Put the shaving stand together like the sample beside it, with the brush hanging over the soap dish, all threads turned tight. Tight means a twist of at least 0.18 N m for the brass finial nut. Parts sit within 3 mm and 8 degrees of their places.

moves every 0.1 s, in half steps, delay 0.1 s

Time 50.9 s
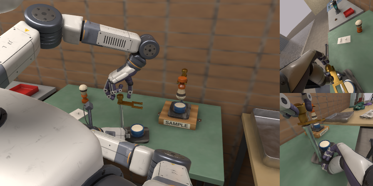C529 R474640417503569572600499497014t515532625i524561625m508561623r490540566l479539559e515606340 L478596424500600500600500505041t515484624i524428625m506428625r490459566l478461560e429528401

Rm499501503 Lt500497499i500504499m500503499
Lt500497500i500501500m500502500
Rm498502504 Lt500496499i500502499m500502499
Rm497502504 Lt501488498i499505499m500505499r500500497l501499498
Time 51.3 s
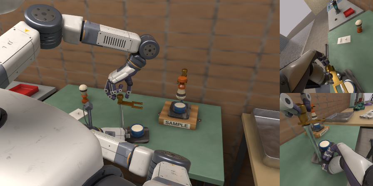C529 R474640417503569572600499497014t515532625i524561625m508561624r490540566l479539559e515606340 L478596424500600500600500505033t515479624i524431625m506430625r490459566l478461560e429528401

R501528502 L501504508t500498500i499500500m500501500r500501500l501500500
L500504511t500495499i500502500m500502500r500500499l501500499
Rm497502504 Lt500504501i501496501m500497501r500500502l500500501
Lr500500501
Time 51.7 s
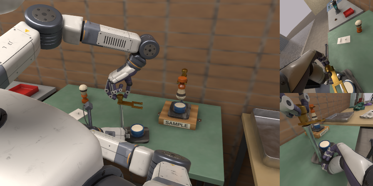C529 R475640417503569572600499497013t515532625i524561625m507560624r490540566l479539559e515606340 L478596424500600500600500505026t515473623i524433625m506432624r490460565l479461559e430528401

L501504506
Rm497503504 Li500499500
Rm497504504 Lt500495500i500505500m500504500
L501502506500502500500t500495500
Li500505500m500505500
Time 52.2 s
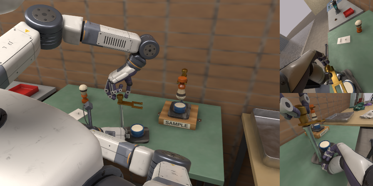C529 R475639417503569572600499497013t515532625i524561625m506560625r490540566l479539559e515606340 L478596424500600500600500505027t515474624i524432625m506432625r490460566l479461559e430528401

L501502506500502500500t500499500i500505500m500505500
Rm498505504 L501504506t500501500i500505500m500504500
L501504506498502501500t500499500i499501500m501500500
Rm498505504 L502504505498510501500t500492499i499502499m500502499r500500499l500500499
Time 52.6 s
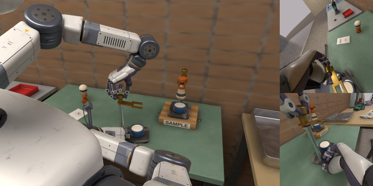C529 R475639417503569572600499497013t515532625i524561625m506560625r490540566l479539559e515606340 L478596424500600501600500504022t515474624i524437626m506436625r490460566l479461559e430528401

Rm498505504 L502504505500542500500t501485496i499505498m500505498r500500497l500500497e495468489
L501504506499576498500t501482495i499508497m499508497l501500497e480450485
Rm498506505 L500504504498594501500t501485495r500500497
L498502505498598501500t500490497i499507498m500507497r500500497l501499498
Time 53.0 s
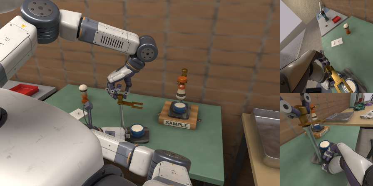C529 R475639417503569572600499497013t515532625i524561625m506560625r490540566l479539559e515606340 L478597424500600500593500464019t516471624i524437625m506436625r490460563l479461557e425521399

L499502507500600500500t499488497i499508498l501499498
Rm497507504 L501502506500602500500t499486496i499509498m500507497r500500497l500500498
L501502506499600498500t499483495m500508497r500500497l500500498
L501504506499602498500t499485496i498508498m500507498l500500498
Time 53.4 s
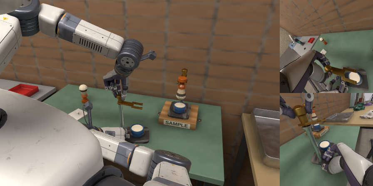C529 R474639417503569572600499497014t515532625i524561625m506561625r490540566l479539559e515606340 L478597424499600500543500410019t516471624i524437625m506437625r490460560l479460554e409518401

Rm498507504 L501504506500602500500t499483495m500508497r500499497l500499498e403508503
L501504506498600501500
L501504506498600501500l500499499e405526498
L499504507497600499500i499509497r499499499l500499499
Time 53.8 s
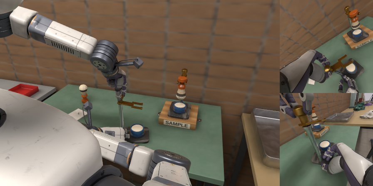C529 R474639417503569572600499497014t515532625i524561625m506561625r490540566l479539559e515606340 L478597424499600500469500405019t516471624i524437626m506437625r490459557l479459552e389522401

L499504507499590498500e432528495
L501504506499578498500
L501504506498572501500r500498499
L501504506497568499500t500485496i498508498e474552509
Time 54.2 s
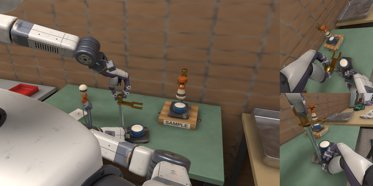C529 R474639417503569572600499497014t515532625i524561625m506561625r490540566l479539559e515606340 L478597424500600501417500444019t515471624i524438625m506437625r490458556l478458551e378528401

L501504508497570499500t500486496i498507498m500507497e477578517
L501504506498572501500t500489497i499505498m500506498e494586520
L501504506500578500500t500488497i499506498e511586521
Rm497507505 L501504508500584500500e529572520
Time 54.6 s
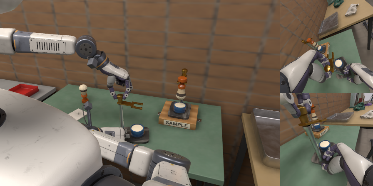C529 R474639417503569572600499497014t515532625i524561625m506562625r490540566l479539559e515606340 L478597424499600500400499495019t516471624i524437625m506437625r490457556l478458551e376545405

L501504506500592500500t499488497i499505499
L501504506500592500500t499487496i499507498
L502504505500562500500t499489497i499506498
Rm498508504 L502504505500524500500t499488497
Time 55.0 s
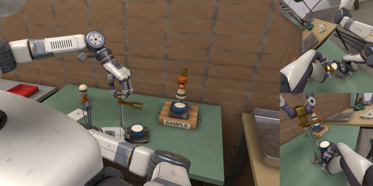C529 R474639417503569572600499497014t515532625i524561625m506561625r490540566l479539559e515606340 L478597424500600500417500556019t516471624i524438625m506437625r490457556l478458551e387553409

L501504506t499485496i498506498m500507497
Lt499487497m500506498
Lt499488497i499505499
Lm500506498
hold
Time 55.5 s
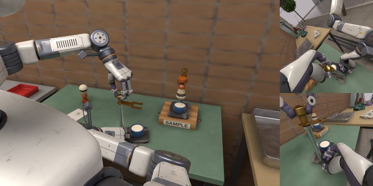C529 R474639417503569572600499497014t515532625i524561625m506562625r490540566l479539559e515606340 L478597424500600501420500560019t515471624i524437626m506437625r490457556l478458551e387553409

L501506508
Rm498508505
Li499506498
Lt500486496i499507498m500507497
Lt500484495i499508497m500508496
Lt500491498i499504499m500504499
Lt500499500i499500500m500501500
L501506508498480501500t500502500i500498500m500498500
L501506508498440501500t500504500i500496500m500496500e453484488
Rm497508505 L501506506500414500500t500506500i500493500m500494500r500501502l500501501e440476483
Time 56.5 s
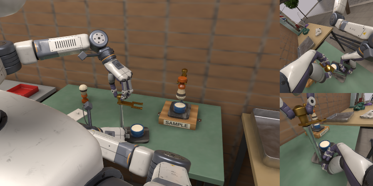C529 R474639417503569572600499497014t515532625i524561625m506561625r490540566l479539559e515606340 L478597425499600500409499542024t516474625i525435626m507434625r490457556l478458551e383552408

R501532502495500502500 L500502504500412500500i499493500r500502504l500501503e448466481
L502502504499414498500t499501500i499496500r500503505l500501503e462456482
L504502505499418498500i499500500r500501506l501502506
L502504505499422498500i500501500l500500503
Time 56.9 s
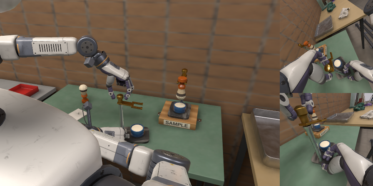C529 R474639417503569572600499497014t515532625i524561625m506562625r490540566l479539559e515605340 L478597424500600500402500479033t515477625i523429626m507430626r490460561l478460555e374544404

L502504505500422500500r500499503l500500503e508458494
L502502505500420500500r500500502l500500502
L503502507500420500500r500500502l501501503
L501504508500412500500l501500501e552474510
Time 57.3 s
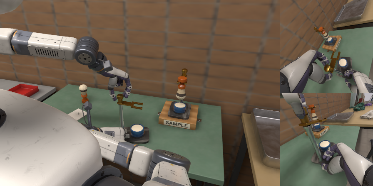C529 R474639417503569572600499497014t515532625i524561625m506562625r490540566l479539559e515606340 L478597424500600500431500428032t515477625i524429626m507430626r490459565l478461559e378537404

L501504508498404501500r500501501l501500501e573470512
L503504507498400501500e588472512
L503504507500398500500e597478508
L502504505500396500500e598486505
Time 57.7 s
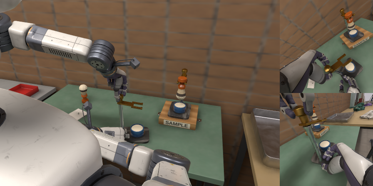C529 R474639417503569572600499497014t515532625i524561625m506562625r490540566l479539559e515606340 L478597425501600500497500400032t515477625i524429626m507430626r490460566l479461560e395531406

Rm497507505 L502504505498398501500
Rm497507504 L502506505498398501500e591504499
L502508504497398503500e591478484
L500504504496398502500e588468477
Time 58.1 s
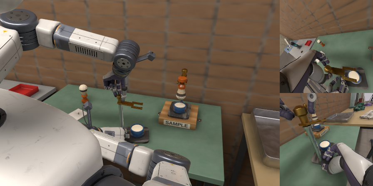C529 R474639417503569572600499497014t515532625i524561625m506562625r490540566l479539559e515606340 L478597424500600500568500426032t515477625i524429626m507430626r490460566l479461560e415529405

L502502505498398501500e575476476
L501504506498400501500e567488477
L501504506500402500500e553502486
L502502505500434500500
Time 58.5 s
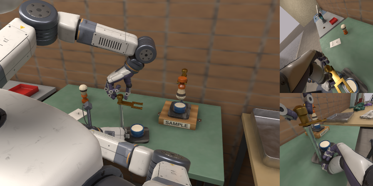C529 R474639417503569572600499497014t515532625i524561625m506562625r490540566l479539559e515606340 L478597424500600501600500493032t515477625i524429626m507430626r490460566l479461560e429526400

L502504505498474501500
Rm498507505
hold
Lt500496500i500505500m500504500
Lt500494500i500506500m500506500
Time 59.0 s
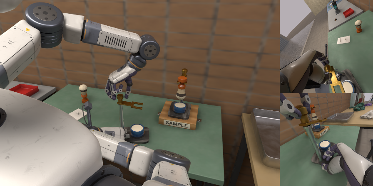C529 R474639417503569572600499497014t515532625i524561625m506561625r490540566l479539559e515605340 L478597424500600500600500505032t515476625i524430626m507430626r490460566l479461560e431527401

L501506506i500506500
L500506504500502500500t500495500i500506500m500506500
L500506504t500498499i500502499m500502499
L501506506500502500500t501491497i499504498m499504498r500500499l500500499
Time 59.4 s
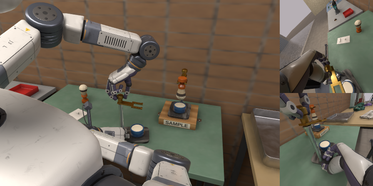C529 R474639417503569572600499497014t515532625i524561625m506561625r490540566l479539559e515605340 L478597424500600501600500504022t515472625i524436626m507436626r490460566l479461560e430527401

L502506505498506501500t501485495i499507497m499506497r500500497l500500497
L502506505498534501500t502482495i499508498m499507497
L501504506500570500500t501483495m500507497r500500497l501500497e474472496
Rm498508504 L500504504499592498500r500500497l501499498
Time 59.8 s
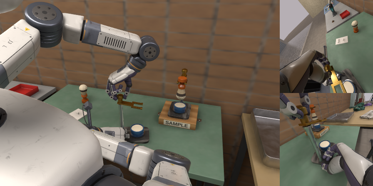C529 R474639417503569572600499497014t515532625i524561625m506561625r490540566l479539559e515605340 L478597424500600500599500485019t516470624i524436625m506436625r490460563l479461557e428524400

L498504505498598501500i498509497l501499498
L501504506498600501500r500500497l500500498e441472500
L501504506500600500500
L501504506500602500500i499508498r500499497l500500498
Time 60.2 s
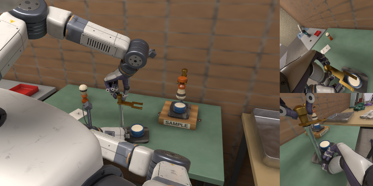C529 R474639417503569572600499497014t515532625i524561625m506562625r490540566l479539559e515606340 L478597424500600500562500422019t516470624i524436625m506436625r490460560l479460554e415518401

L501504506498600501500e412496504
L501504506497598499500
L501504506499600498500t499484495r499499498l500499498e402514501
L501506506500600500500
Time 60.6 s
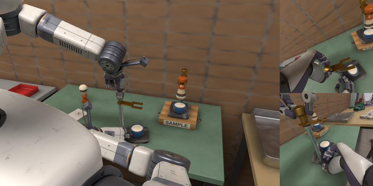C529 R474639417503569572600499497014t515532625i524561625m507562625r490540566l479539559e515606340 L478597424500600500491500400019t516470624i524436625m506436625r490459558l479460553e395519401

L502506505500600500500e404552505
L501504506497592499500r500498499l500499499
L501504508497582499500
Rm497506505 L502506505500574500500
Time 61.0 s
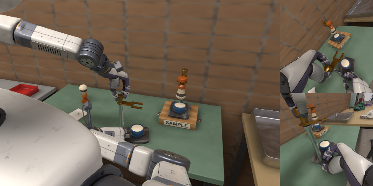C529 R474639417503569572600499497014t515532625i524561625m507562625r490540566l479539559e515605340 L478597424500600500427500432019t514470624i524436625m506436625r490458556l478459551e379529402

L502504505500572500500
L503504507500572500500e485556511
L503504507500572500500e495580518
L503504507498578501500e507594521
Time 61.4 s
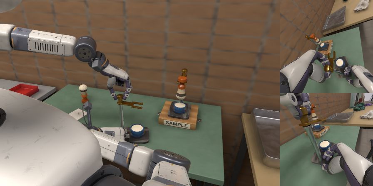C529 R474639417503569572600499497014t515532625i524561625m506562626r490540566l479539559e515606340 L478597424500600501402500479019t514471624i524437625m506436625r490457556l478458550e375540403

Rm497506504 L501506508498584501500e527578521
L502506505498590501500
L502506505498596501500
L502504505498570501500
